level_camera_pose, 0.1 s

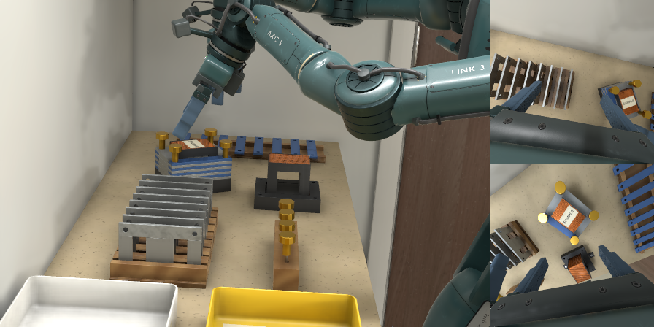R -17 358 1465, 0 100 0, 30 0 95, 94. L -79 365 1292, -46 88 6, 7 -3 100, 110. Base. Camera 553, 2 32 95, 100 -5 0
R496589616500600500530500595094 L480591573454588506507497600110 B500500500

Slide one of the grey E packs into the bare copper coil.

L478591573451587502504499600110
